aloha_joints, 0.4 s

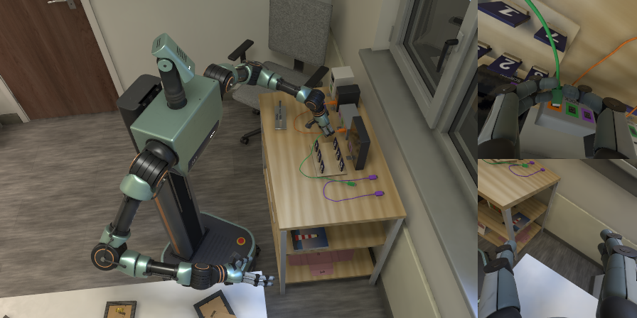R joints -25 45 115 87 -35 8, 446 -246 142, 61 62 -49, 79 -47 38, 126, tips 0 -75 146, 12 74 147, -12 74 147. L joints -10 58 97 46 -71 -28, 438 538 85, 24 16 -96, -79 61 -10, 8, tips 0 15 130, 12 -7 130, -12 -13 130. Torso joints 737. Base. Camera 758 -804 1558, -33 54 -77, 90 44 -8
[-0.181, 1.007, 1.696, 0.796, -1.235, -0.494, 0.06, 0.000, 0.015, 0.130, 0.012, -0.007, 0.130, -0.012, -0.013, 0.130, -0.442, 0.793, 1.999, 1.516, -0.604, 0.142, 1.00, 0.000, -0.075, 0.146, 0.012, 0.074, 0.147, -0.012, 0.074, 0.147, 0.737, 0.000, 0.000, 0.000]

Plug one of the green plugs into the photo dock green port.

[-0.043, 1.014, 1.361, 0.966, -1.234, -1.061, 0.00, 0.000, -0.005, 0.115, 0.012, 0.009, 0.120, -0.012, 0.003, 0.121, -0.441, 0.792, 1.999, 1.514, -0.606, 0.144, 1.00, 0.000, -0.075, 0.146, 0.012, 0.074, 0.147, -0.012, 0.074, 0.147, 0.737, 0.000, 0.000, 0.000]
